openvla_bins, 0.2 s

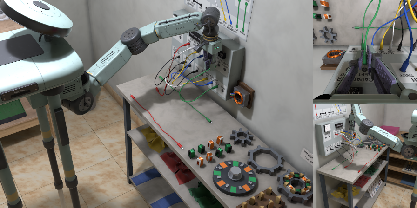R 244 -170 1733, 9 74 66, -54 -52 66, 10. Base. Camera 1223, 1 -78 -62

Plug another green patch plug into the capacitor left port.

133 125 130 131 131 124 1 128 128 128
